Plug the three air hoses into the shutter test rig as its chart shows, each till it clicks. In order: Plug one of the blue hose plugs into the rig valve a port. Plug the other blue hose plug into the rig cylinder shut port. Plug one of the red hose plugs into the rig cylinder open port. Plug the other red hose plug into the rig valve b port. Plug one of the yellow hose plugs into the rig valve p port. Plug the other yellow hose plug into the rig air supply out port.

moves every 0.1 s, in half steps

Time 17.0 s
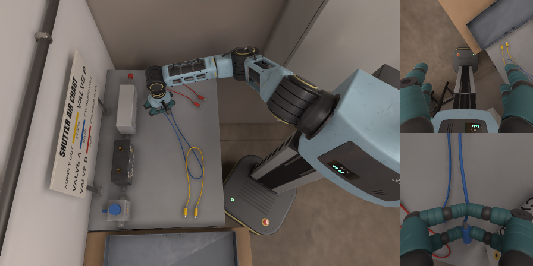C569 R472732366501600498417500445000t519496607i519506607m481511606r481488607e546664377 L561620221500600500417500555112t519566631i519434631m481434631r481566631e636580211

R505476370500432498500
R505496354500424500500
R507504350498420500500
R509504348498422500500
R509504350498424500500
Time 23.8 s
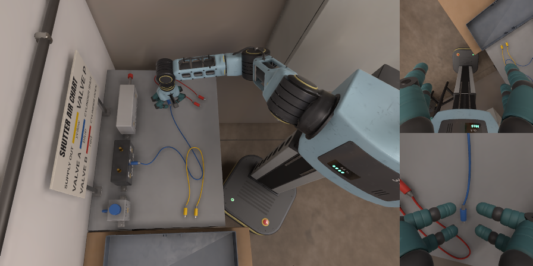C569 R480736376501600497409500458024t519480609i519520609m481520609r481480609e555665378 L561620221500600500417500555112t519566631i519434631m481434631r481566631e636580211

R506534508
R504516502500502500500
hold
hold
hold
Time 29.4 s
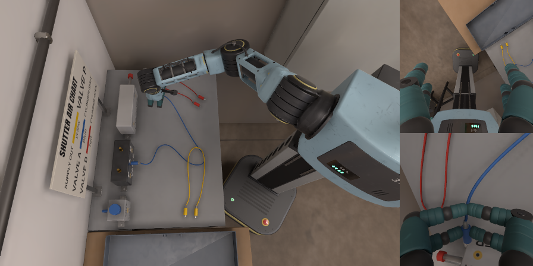C569 R467735385505595531489532406000t519496607i519506608m481511606r481488606e537658377 L561620221500600500417500555112t519566631i519434631m481434631r481566631e636580211

R454528502
R472516500
hold
hold
hold
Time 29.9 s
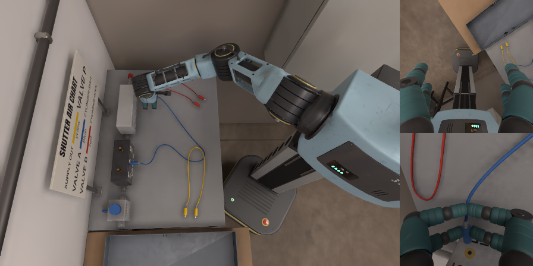C569 R461739385501594534496534406000t519496607i519506607m481511606r481488606e531659374 L561620221500600500417500555112t519566631i519434631m481434631r481566631e636580211

hold
R502500500
R502500500
hold
hold
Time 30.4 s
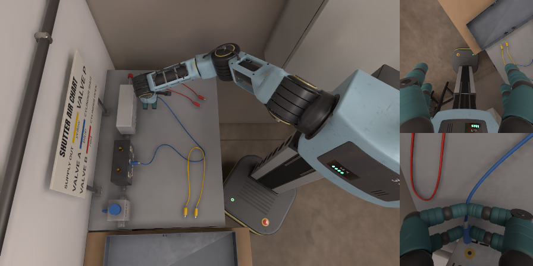C569 R461739385501594534496534406000t519496607i519506607m481511606r481488607e531659374 L561620221500600500417500555112t519566631i519434631m481434631r481566631e636580211

hold
hold
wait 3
R494498500
R484498498
R480498498
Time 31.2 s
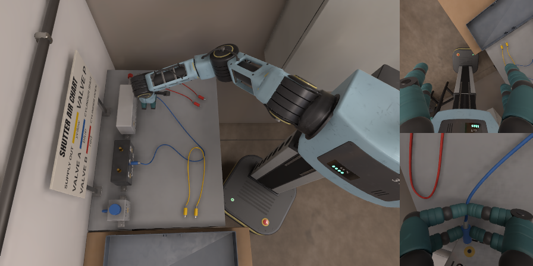C569 R459739385501594534496534406000t519496607i519506607m481511606r481488607e530659373 L561620221500600500417500555112t519566631i519434631m481434631r481566631e636580211

R482498498
R486498500
R490496500
R492496500
R494498500
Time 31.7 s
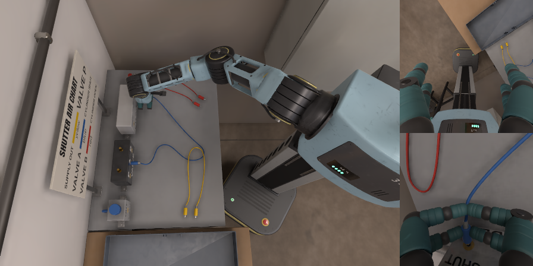C569 R455739385501594534496534406000t519496607i519506607m481511606r481488607e526659371 L561620221500600500417500555112t519566631i519434631m481434631r481566631e636580211

R494498500
R492498500r500518484
R488498500m500482483
R482498500
R478498500
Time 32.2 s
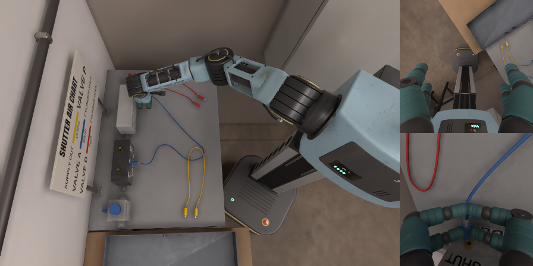C569 R455739385501594534496534406000t519496607i519506607m481510607r481490606e525659369 L562620221500600500417500555112t519566631i519434631m481434631r481566631e636580211

R474498498
R472500498
R472500498m500481482
Rr500518483
Rt500514488
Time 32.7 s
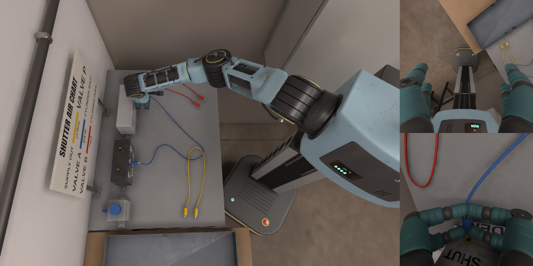C569 R452739385500594534496534406000t519496607i519506607m481505603r481495603e523659367 L562620221500600500417500555112t519566631i519434631m481434631r481566631e636580211

R484498498r500519482
Ri500480480m500487489r500513489
hold
R496498500500500500500
R506500500498500500500
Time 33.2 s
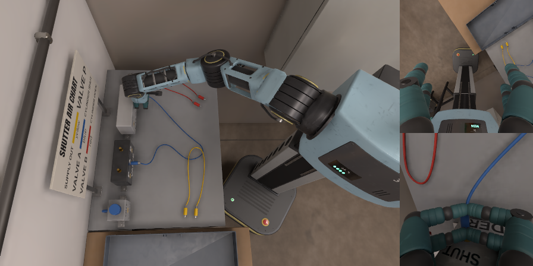C569 R451739385500594534497534406000t519496607i519506608m481505604r481495604e522659367 L562620221500600500417500555112t519566631i519434631m481434631r481566631e636580211

R520502500494502500500t500514488r500514488
R538506502484504498500i500479479
R550508502472506498500
R560514504462506496500t500514487m500486487r500514487
R562518502458508498500
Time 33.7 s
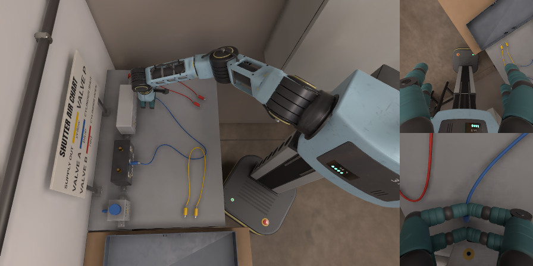C569 R460742384502598518495518402000t519496608i519506608m481505604r481495604e530660372 L561620221500600500417500555112t519566631i519434631m481434631r481566631e636580211

R556520502462506498500
R548522498468506498500
R536518498480504498500
R528514498
R520506500496500500500t500508492i500486486m500492493r500508493
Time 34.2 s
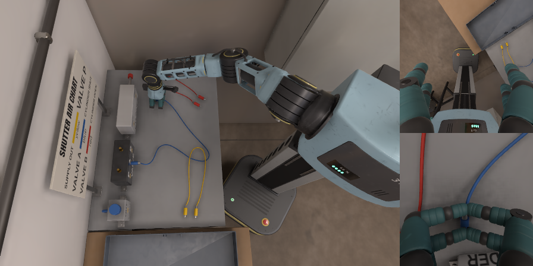C569 R468746384503600500491500400000t519496608i519506608m481505604r481495604e537663374 L561620221500600500417500555112t519566631i519434631m481434631r481566631e636580211

Rt500495499i500501496m500505501r500496501
R506496500t500486501i500513500m500514504r500486504
Rt500485502i500515501m500514505r500486505
R502496500t500486502
R502494500t500494501i500506502r500494502
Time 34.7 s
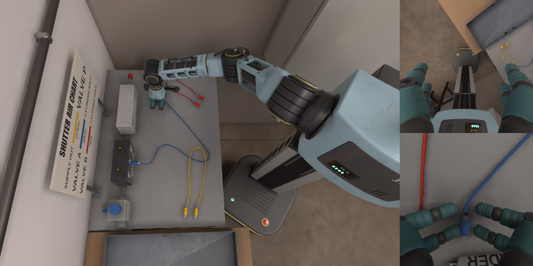C569 R469746384503600499492500400024t519479609i519520609m481518609r481482609e539663375 L561620221500600500417500555112t519566631i519434631m481434631r481566631e636580211

R506488500t500499500i500502500
R510480500
R514474500m500501500
R516472500
R514474500
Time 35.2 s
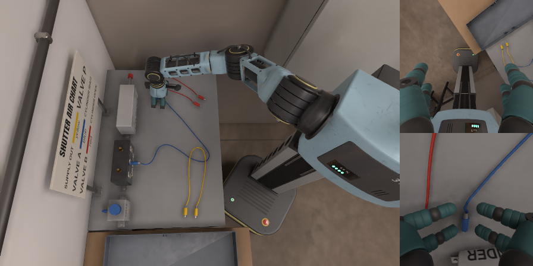C569 R471741383503600500492500400025t519480609i519520609m481520609r481480609e541662377 L561620221500600500417500555112t519566631i519434631m481434631r481566631e636580211

R514478500
hold
hold
hold
hold
R498502500500504500500
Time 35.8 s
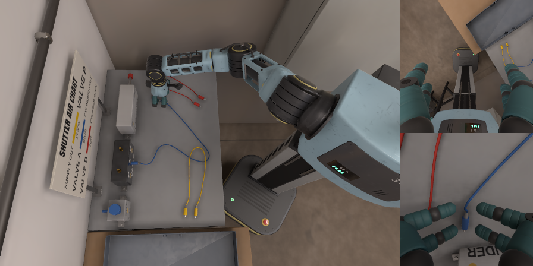C569 R472739383503600499491500400025t519480609i519520609m481520609r481480609e543661378 L561620221500600500417500555112t519566631i519434631m481434631r481566631e636580211

R494508502500508500500
R490514502500512500500
R488518502502512500500
R492522500502510500500
R496524502
